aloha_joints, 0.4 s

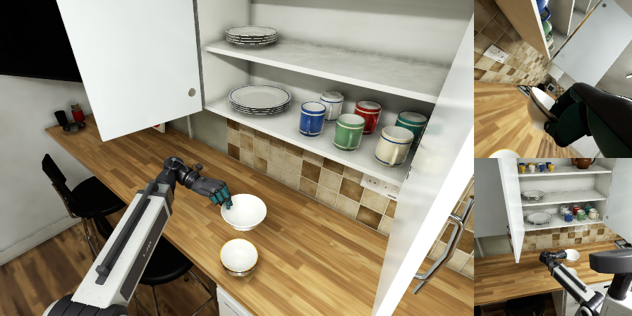R joints 16 98 25 -77 -108 87, 432 -322 1189, -32 -52 -79, -43 -67 61, 0, tips 15 36 121, 23 49 119, 6 48 121, -8 29 64, -17 31 56. Torso joints 706. Camera -272 -323 1863, 83 -4 -56, -5 -100 -1
[0.274, 1.715, 0.025, -1.336, -1.879, 1.514, 0.00, 0.015, 0.036, 0.121, 0.023, 0.049, 0.119, 0.006, 0.048, 0.121, -0.008, 0.029, 0.064, -0.017, 0.031, 0.056, 0.706]

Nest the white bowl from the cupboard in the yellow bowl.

[0.253, 1.534, 0.019, -1.273, -1.895, 1.715, 0.00, 0.021, 0.077, 0.094, 0.018, 0.031, 0.109, 0.004, 0.028, 0.107, -0.008, 0.029, 0.064, -0.016, 0.031, 0.057, 0.707]
